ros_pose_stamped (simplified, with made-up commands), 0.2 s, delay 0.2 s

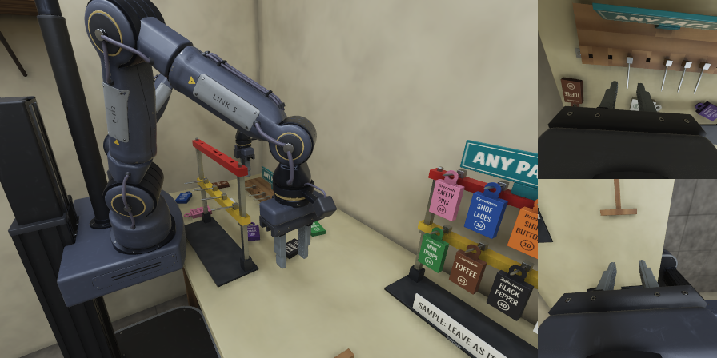R 293 -510 224, 0 0 -100, -100 -5 0, 40. L 522 208 111, 2 -1 -100, -1 -100 1, 34. Base. Camera 49 -870 559, 44 81 -38, 87 -49 -2
right_pose: {position: {x: 0.2926, y: -0.5099, z: 0.2240}, orientation: {x: -0.726, y: 0.688, z: -0.001, w: 0.002}}
right_gripper: {position: 0.0402}
left_pose: {position: {x: 0.5218, y: 0.2084, z: 0.1113}, orientation: {x: 1.000, y: -0.004, z: 0.008, w: 0.007}}
left_gripper: {position: 0.0338}
base: {forward: 0.0000, left: 0.0000, turn_left: 0.000}

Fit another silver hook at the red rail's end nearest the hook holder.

right_pose: {position: {x: 0.2924, y: -0.5098, z: 0.2241}, orientation: {x: -0.726, y: 0.688, z: -0.001, w: 0.002}}
left_pose: {position: {x: 0.5564, y: 0.2043, z: 0.0867}, orientation: {x: 1.000, y: 0.000, z: 0.012, w: -0.001}}
base: {forward: 0.0001, left: 0.0001, turn_left: 0.000}
